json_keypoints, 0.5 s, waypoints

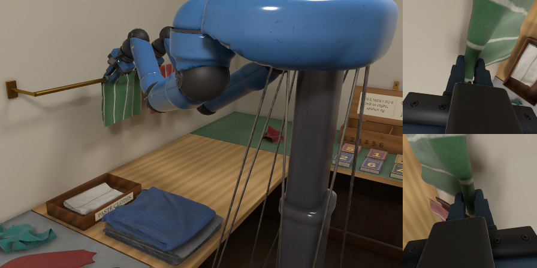R 753 -325 477, 71 1 -71, 71 1 71, 19. L 750 -145 477, 71 1 -71, -71 -1 -71, 19. Base. Camera -361 906 769, 51 -79 -33, -84 -55 2
{"right": {"points": [667.8, -325.3, 562.1, 739.1, -324.7, 463.7, 766.4, -324.4, 491.1]}, "left": {"points": [665.6, -145.5, 561.5, 736.7, -144.9, 462.9, 764.0, -144.6, 490.1]}, "base": [0.0, 0.0, 0.000]}

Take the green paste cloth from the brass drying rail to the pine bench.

{"right": {"points": [660.3, -325.5, 568.8, 732.5, -324.7, 471.4, 757.0, -324.5, 495.6]}, "left": {"points": [657.5, -146.1, 567.8, 729.4, -145.5, 470.1, 754.8, -145.1, 495.4]}, "base": [-0.4, 0.0, -0.001]}
